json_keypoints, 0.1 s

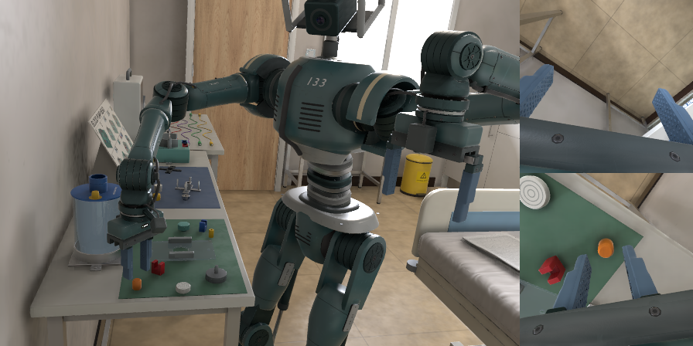R 534 12 49, 0 -1 -100, 94 34 -1, 36. L 279 473 328, 1 1 -100, -1 100 1, 110. Base. Camera 861 818 544, -59 -75 -30, -80 60 8
{"right": {"points": [534.2, 12.9, 169.1, 507.2, 2.6, 49.3, 560.0, 21.8, 49.0]}, "left": {"points": [278.2, 471.9, 447.6, 278.3, 537.6, 327.9, 279.4, 407.6, 327.2]}, "base": [0.0, 0.0, 0.000]}

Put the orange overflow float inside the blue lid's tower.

{"right": {"points": [532.8, 13.4, 152.2, 506.0, 3.1, 32.4, 558.7, 22.2, 32.1]}, "left": {"points": [278.0, 471.7, 447.6, 278.2, 537.4, 328.0, 279.2, 407.4, 327.2]}, "base": [-0.1, 0.0, 0.000]}
